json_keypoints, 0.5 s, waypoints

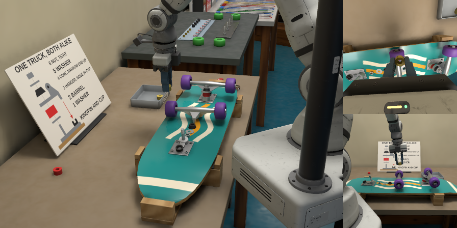R 498 232 1002, 8 -7 -99, 76 -64 11, 24. Base. Camera -651 718 1489, 83 -36 -43, -41 -91 -3
{"arm": {"points": [487.9, 240.4, 1121.1, 481.2, 246.1, 999.5, 514.3, 218.2, 1004.1]}, "base": [0.0, 0.0, 0.000]}

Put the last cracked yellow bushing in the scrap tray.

{"arm": {"points": [639.4, 198.9, 1105.4, 628.5, 209.1, 985.2, 654.4, 187.4, 985.7]}}
